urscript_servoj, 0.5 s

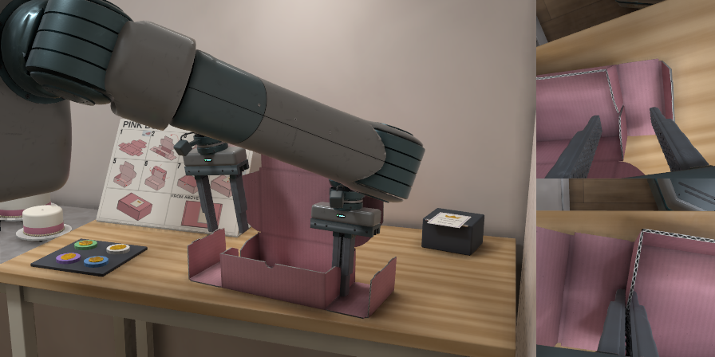R joints 64 31 -82 79 72 -86 34, 639 -211 16, -9 -2 -100, -24 97 0, 3. L joints 95 20 -118 108 78 -58 106, 564 32 114, 13 -9 -99, -23 97 -12, 66. Torso joints 765. Base. Camera -368 -933 529, 72 66 -23, 67 -74 0
servoj([1.1236, 0.5372, -1.4245, 1.3817, 1.2645, -1.4932, 0.5981]) # right
rq_move(249) # right
servoj([1.6621, 0.3413, -2.0614, 1.8794, 1.3574, -1.0126, 1.8478]) # left
rq_move(124) # left
set_torso([0.765])
set_base([0.000, 0.000, 0.0000])

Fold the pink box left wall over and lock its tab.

servoj([1.1067, 0.5269, -1.4316, 1.3523, 1.2566, -1.4738, 0.5839]) # right
rq_move(247) # right
servoj([1.6434, 0.4988, -2.0211, 1.9899, 1.3992, -0.9137, 1.7708]) # left
rq_move(8) # left
set_torso([0.768])
set_base([0.000, 0.000, -0.0010])
